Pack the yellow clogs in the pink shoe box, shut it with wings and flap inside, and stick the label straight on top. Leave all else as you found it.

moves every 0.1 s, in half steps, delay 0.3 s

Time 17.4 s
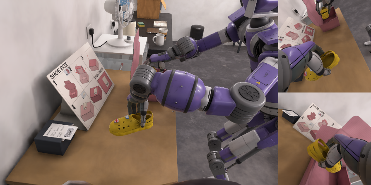C533 R521627501474597503404474512048t515515625i521578625m504579625r488579622e585616562 L505627410504599483524483404049t516485625i521421626m504421625r487422622e576583378

Ri500498500 B489466500
B490468500
Rm500499500 B491472500
Rt500509499 B493475500
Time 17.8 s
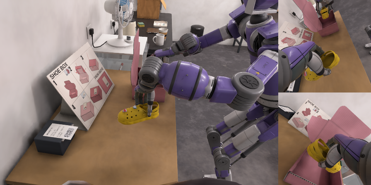C533 R528627519474597503404474512049t515515625i521578626m504579625r488579622e592616577 L513627428504599483524483404049t516485625i521421626m504421625r487422622e583583393

Ri500497500m500498500 B494479500
B495484500
Ri500497499 B496489501
hold
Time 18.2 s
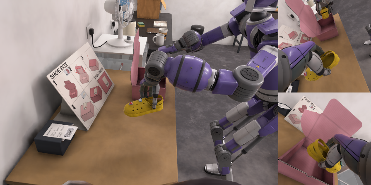C533 R533627530474597503404474512049t515515625i521578626m504580626r488579622e597616589 L518627439504598483524483404049t516485625i521421626m504421625r487422622e588583405

hold
Rt499509499
Rt499510498
Ri499497500
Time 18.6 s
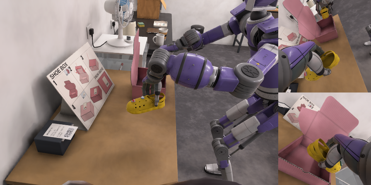C533 R535627533474597503404474512049t515515625i521578625m504579626r488579622e599616594 L520627443504598483524483404049t516485625i521421626m504421625r487422622e590583410

hold
Rt499511499i500496500m501497499
Ri500495500
hold
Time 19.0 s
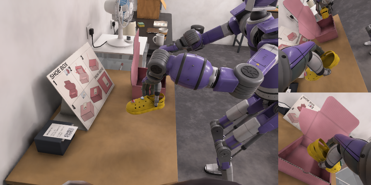C533 R535627533474597503404474512049t515515624i521578625m504579626r488579622e599616593 L519627442504599483524483404049t516485625i521421626m504421625r487422622e590583409

hold
R471508485i500496500 L503498515500484500500
R443516473 L507498531500466500500
R430526466t499510499i500497500m500498500 L508498539500456500500
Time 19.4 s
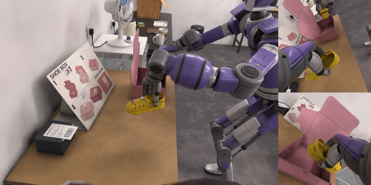C533 R535627533474597503404474512049t515515624i521578625m504579625r488579622e599616594 L519627442504599483524483404049t516485625i521421626m504421625r487422622e590583409

R431536469t499509499 L510498543500450500500
R441552474 L510498549500446500500
R454566484t499508499i500498499m500498499e498508476 L511498551502442501500
R472574493m500499499e507514488 L511496551502442501500
